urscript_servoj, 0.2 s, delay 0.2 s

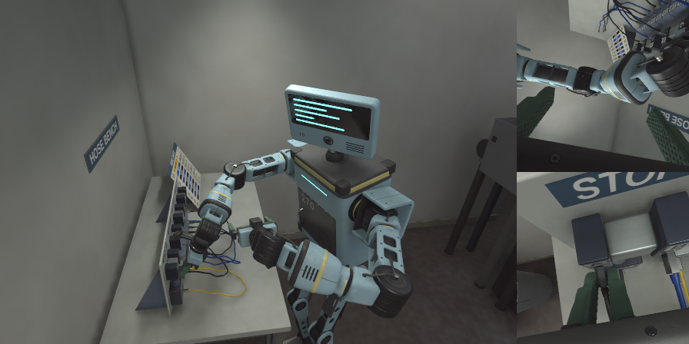R joints 101 3 -103 60 -113 72 -99, 643 -37 196, 49 -14 -86, -30 -95 -2, 14. L joints 105 52 -81 98 -26 60 -64, 437 106 451, -15 -93 -33, 99 -15 0, 110. Torso joints 508. Base. Camera 761 833 1085, -38 -78 -49, -90 44 1
servoj([1.7579, 0.0562, -1.7974, 1.0424, -1.9737, 1.2488, -1.7217]) # right
rq_move(224) # right
servoj([1.8273, 0.9143, -1.4222, 1.7132, -0.4467, 1.0493, -1.1084]) # left
rq_move(1) # left
set_torso([0.508])
set_base([0.000, 0.000, 0.0000])

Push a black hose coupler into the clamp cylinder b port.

servoj([1.7614, 0.0599, -1.7973, 1.0582, -1.9741, 1.2542, -1.7119]) # right
rq_move(198) # right
set_base([0.000, 0.000, -0.0001])
